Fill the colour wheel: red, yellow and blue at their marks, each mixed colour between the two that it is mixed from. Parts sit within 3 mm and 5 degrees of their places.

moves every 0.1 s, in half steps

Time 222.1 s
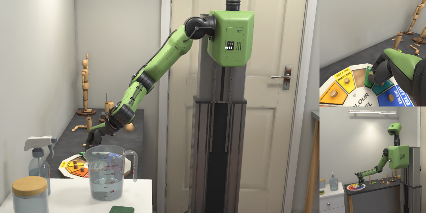C515 R428650630460587473446501584002t516534624i516557625m506545563r490543556e480591690

R498508502506496497500
R500512502504496497500
R500514500
R500512500500500498500
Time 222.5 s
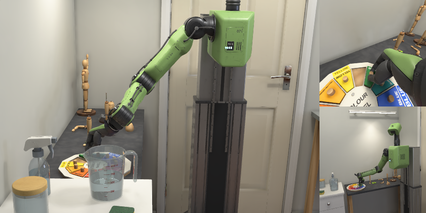C515 R428653630462589474444500583002t516534624i516557625m506545563r490543556e481592689

R500510500
hold
hold
hold
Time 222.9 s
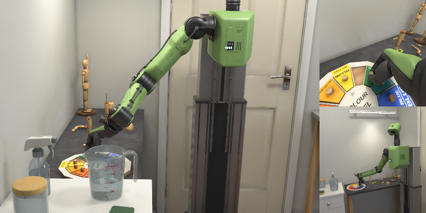C515 R428654630463589474444501583002t516534624i516557625m506545563r490543556e481592689

R500502500t500506498i501494498
R500502500500500500500t500499500i500499500
Rt500499500i500502500
R500500498t500498500i500503500
R500498498t500497500i499504500
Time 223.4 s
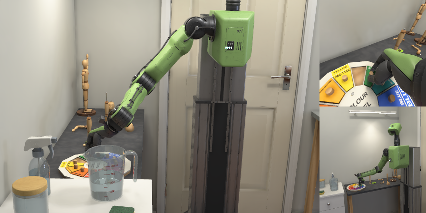C515 R428654630463589474444501583006t516532624i516559626m506545563r490543556e481592689

R500492498500498502500t500492500i499509500m500500502r500499502
R492476489499492504500t500490500i499512500m500497504r500499505
R479460481499480506500t500493500m500499507r500499505
R462444476508458511500m500500504r500499506
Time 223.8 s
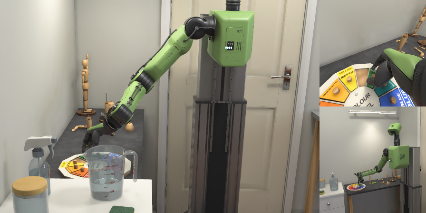C515 R426649628462588471438499578019t515522624i515571626m506543567r490542560e479590690

R452438475518440513500m500501506r500499505
R448450480526430514500m500500505r500499504
R449470486531426515500m500499503
R454484489533428515500m500500502r500500501
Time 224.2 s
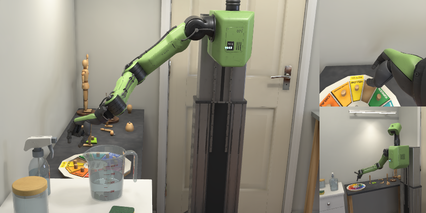C515 R415639623468590470409480537021t515521624i515573626m506543573r490540565e470581698

R460494492531432515500
R465500497528436514500
R468504503526440514500
R473508506522444511500
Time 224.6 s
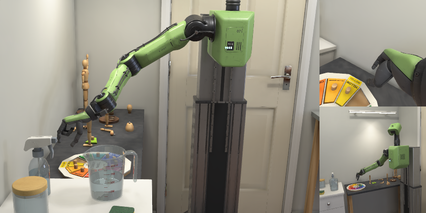C515 R407639622472593476407468484021t515521624i515573626m506543574r490540566e464572703

R477510510520446509500
R480510513518448509500
R482510517515450508500
R487510522513454504500
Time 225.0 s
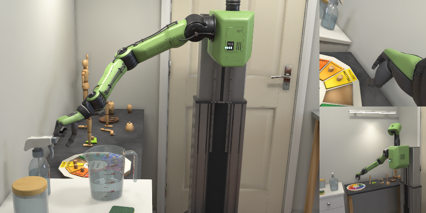C515 R402641626475594479424467445022t515521624i515573626m507543574r490540566e461566706

R490510528513456504500
R491510534510458502500
R494508537508462499500
R497506545507464495500
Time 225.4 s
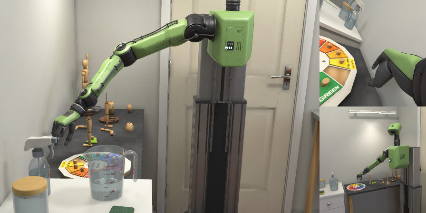C515 R400644633480596480446472421022t515521624i515573626m507543574r490540566e459562708

R500504551505466493500
R503502556504470489500
R506502564502474486500
R509500569501478482500
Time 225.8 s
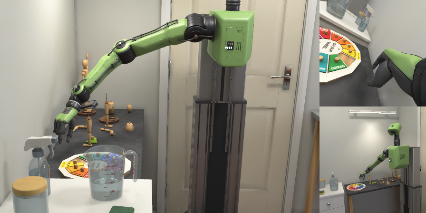C515 R401644645492598479464478410021t515521624i515573626m507543574r490540566e458559711

R512496577501482478500
R515494587500488472500
R521496596499496468500
R526498605499508458500
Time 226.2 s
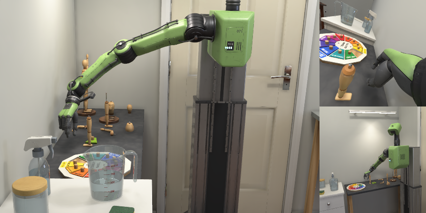C515 R405644664513597479468484407021t515521624i515573626m506543574r490540566e459560715

R533502610499520452500
R541514605498530448500
R544522590498536450500
R538524563498530462500
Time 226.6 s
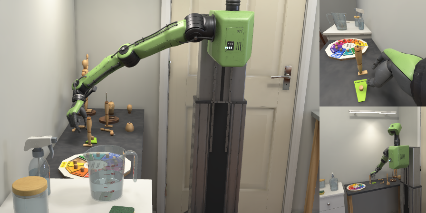C515 R414646686543586471446499416021t515521624i515573626m506543574r490540566e463566722

R530522536498518476500
R517512516500508488500
R505504503
R502500500500500500500
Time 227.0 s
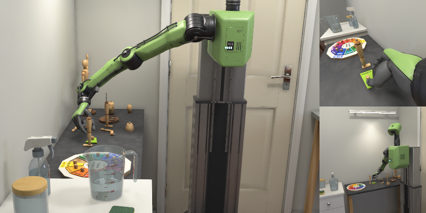C515 R418649691550580466439505421022t515521624i515573626m506543574r490540566e465569724

R500500500
hold
R502502498t500503501i500494500
R505510495500500502500t500504501
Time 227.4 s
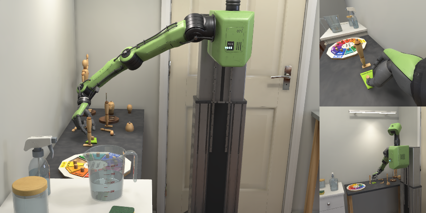C515 R418649691549580466439505421019t515523625i515570626m507543574r490540566e465569724

R509520493501500504500t499505500i500493500
R513526492499500504500t499506500i500493500
R513526490499500504500t500506500i501493500
R511522492501500504500t500505500i501493500
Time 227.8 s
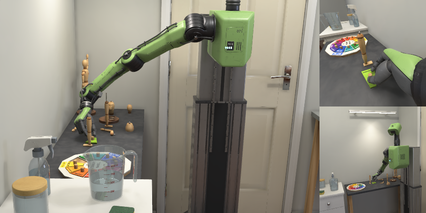C515 R421655689547582466438502421008t515530625i516561626m507543574r490540566e466571725

R507516495t500506500i501493500
Rt500506500i501493500
Rt500502499i500495499
R500500500500500500500t501506498i501493497m500500499
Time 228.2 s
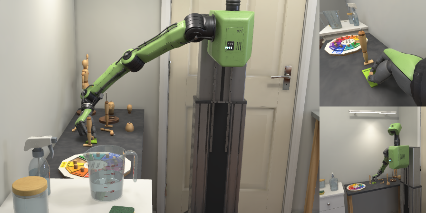C515 R421656688546582466438502421004t515532625i516557626m506543574r490540566e467571725

Rt501511496i502489495m500500497r500500497
Rt501515495i502487495
Rm500500497r500500497
R496498501500500502500m500500497r500500497
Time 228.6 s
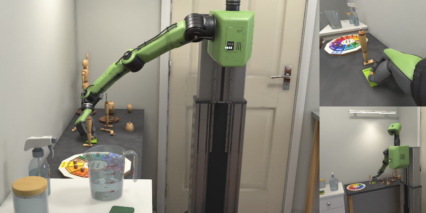C515 R421656688546582466438502421002t515534624i516557626m507543571r490540562e467571725

R479486505505496507500m500500497
R461470508509490517500t502512496m500500497r500500497
R446454490511476529500
R440446467510466539500m500500497r500501497
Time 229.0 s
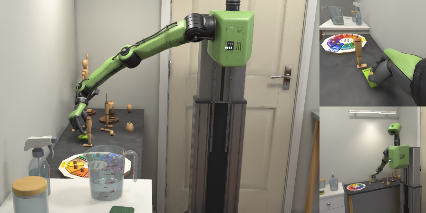C515 R411649688535591477449498414002t515533624i516557626m507544567r490541559e464566723

R448450437509460543500
R460462415505460544500m500500497r500501498
R472478399503468542500
R481490394500478540500m500501498r500501499
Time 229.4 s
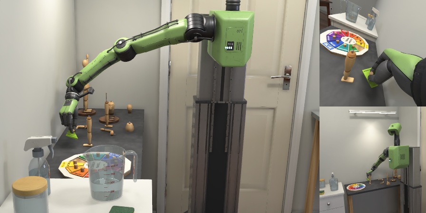C515 R402642669509599486475489404002t515533624i516557626m507544564r490542557e458557716

R488498395499490535500
R493502400499502531500
R496506412498512525500
R500506423495520517500
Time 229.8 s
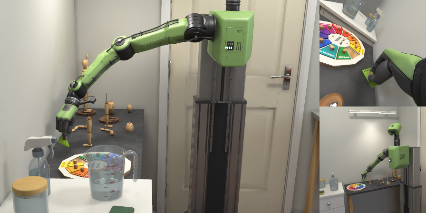C515 R400643648488598486475483405003t515533624i516557626m507545563r490542556e457555711

R500504435494528513500
R501504443493534509500
R500502449491538505500
R501500457488542502500
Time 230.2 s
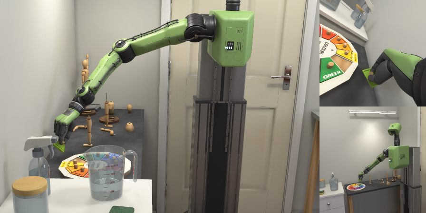C515 R400644636478596484452476415003t515533624i516557626m507545563r490542556e457558709

R503500465486546500500
R504498471486550498500
R505496477483552495500
R505494481481554493500
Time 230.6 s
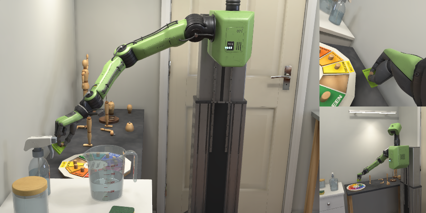C515 R401643630475595482424469443003t515533624i516557626m507545563r490542556e460564708

R508496487478556491500
R509494491476556492500
R509494495476556492500
R512496498476556492500
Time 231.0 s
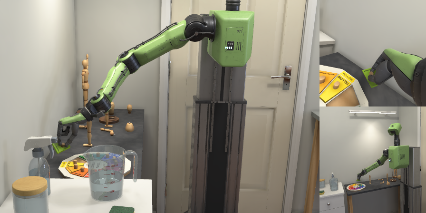C515 R403642628473593476406469486003t515533624i516557626m507545563r490542556e463571706

R512496502474556492500
R513496504474554492500
R515498506474554492500
R515498508473554494500
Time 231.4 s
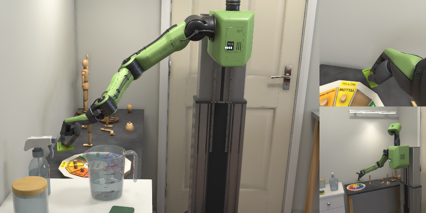C515 R406642629467590470408477531003t515533624i516557626m507545563r490542556e467577701

R515498508473554494500
R516500510473554496500
R516504512473556496500
R514506514475556498500
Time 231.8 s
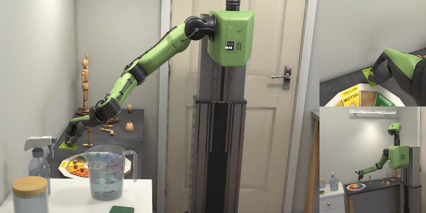C515 R409642631456584468429490570003t515533624i516557626m507545563r490542556e471582696

R515510520478554499500
R516512524482550501500
R516514528490540502500
R514512528498528500500
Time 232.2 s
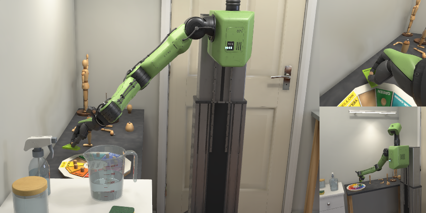C515 R412645636446581476457498590003t515533624i516557626m507545563r490542556e475586690

R509506519500514500500
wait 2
R500500500
B500500501
B500500511
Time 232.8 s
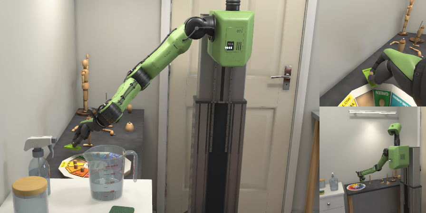C515 R413645638445581478460498592003t515533624i516557626m507545563r490542556e476587690

B500500526
R502498498 B500500536
B500500532
B500500517
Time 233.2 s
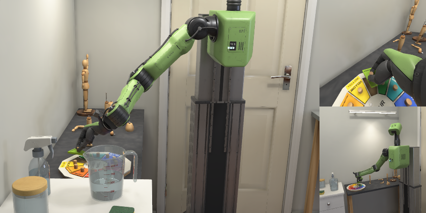C515 R421645623447581473452498588003t515533624i516557626m507545563r490542556e479587681

R499500504
hold
hold
hold
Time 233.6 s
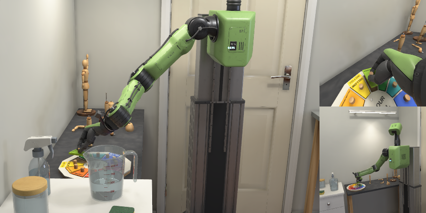C515 R421645623448581473452498588003t515533624i516557626m507545563r490542556e479587680

hold
R500508500
R500516500498500498500
R500522498495500497500
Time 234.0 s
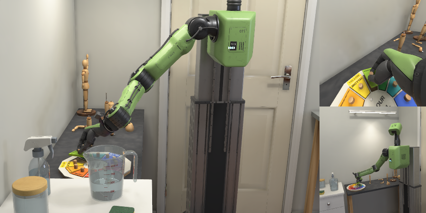C515 R421647623448581472452499588003t515533624i516557626m507545563r490542556e480587680

R500526498495500497500
R500522500497500496500
R500516500
R500512500500500498500
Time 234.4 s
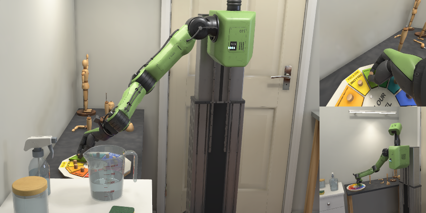C515 R421652623450581470452502588003t515533624i516557626m507545563r490542556e481589679

R500510500500500498500
R500506500
hold
hold
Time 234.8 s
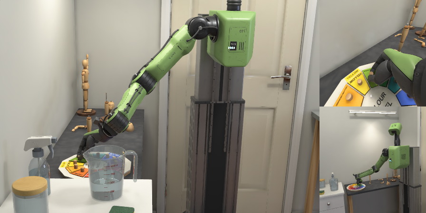C515 R421653623451582470452503588003t515533624i516557626m507545563r490542556e482589678

R500500500t500509497i502489496
R500502500t500503499i501496499
R502500500t500499500i500501500
R502498500t500498500i499503500
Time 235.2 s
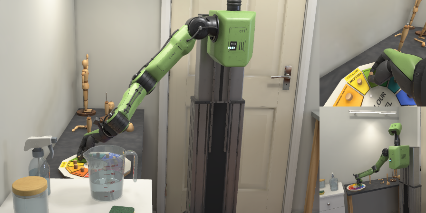C515 R421654623451582470452503588005t515531624i516558626m507545563r490542556e482589678

R500496500t500497500i499503500
R500494498t500496500i499504500
R502482500500500502500t500489500i499513500m500500502r500499504
R504470499503500506500t500482500i499520499m500499507r500498506
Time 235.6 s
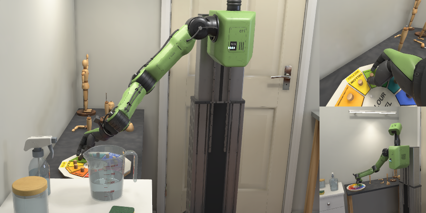C515 R421651622450581471452502588017t515523624i515567626m507545565r490542558e481589679

R510460502503498508500t501487500m500500505r500498507
R517452503504496510500t500493500i500509500m499500506r500499505
R525454504502494510500m499500505r500500504
R531460503501492508500
